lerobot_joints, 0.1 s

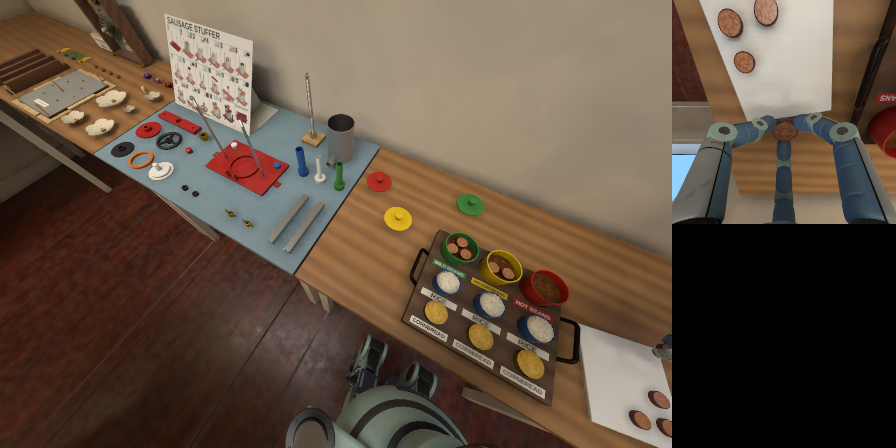R joints 44 22 98 11 52 -110, 356 -344 102, 3 0 -100, 50 86 2, 25, tips 0 -19 146, 18 10 146, -19 11 146. Torso joints 203. Base. Camera 33 243 613, 42 24 -88, 50 -87 0
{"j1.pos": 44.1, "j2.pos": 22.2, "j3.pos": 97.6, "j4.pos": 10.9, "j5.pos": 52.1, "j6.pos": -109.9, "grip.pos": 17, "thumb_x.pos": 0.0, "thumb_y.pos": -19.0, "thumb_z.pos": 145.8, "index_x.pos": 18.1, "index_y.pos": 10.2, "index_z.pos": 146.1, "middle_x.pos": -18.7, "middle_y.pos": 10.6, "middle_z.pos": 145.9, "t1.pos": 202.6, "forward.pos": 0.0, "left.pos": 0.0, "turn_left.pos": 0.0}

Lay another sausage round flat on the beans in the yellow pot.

{"j1.pos": 39.6, "j2.pos": 17.6, "j3.pos": 103.5, "j4.pos": 12.1, "j5.pos": 49.1, "j6.pos": -106.0, "grip.pos": 7, "thumb_x.pos": 0.0, "thumb_y.pos": -13.9, "thumb_z.pos": 143.8, "index_x.pos": 11.3, "index_y.pos": 6.9, "index_z.pos": 143.1, "middle_x.pos": -11.4, "middle_y.pos": 7.1, "middle_z.pos": 142.9, "t1.pos": 202.5, "forward.pos": -0.1, "left.pos": -0.1, "turn_left.pos": 0.0}
